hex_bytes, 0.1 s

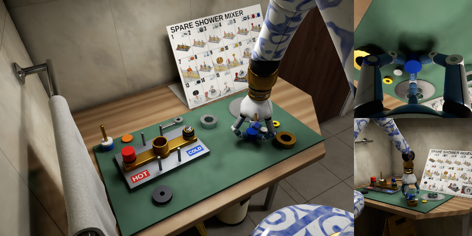R 196 546 563, 0 100 0, -72 0 69, 29, tips 0 -23 132, 20 11 132, -19 11 132. Camera 566, -4 64 77, 100 6 0

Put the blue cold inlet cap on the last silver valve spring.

84584578F801801755E5F800800800800800800800800800
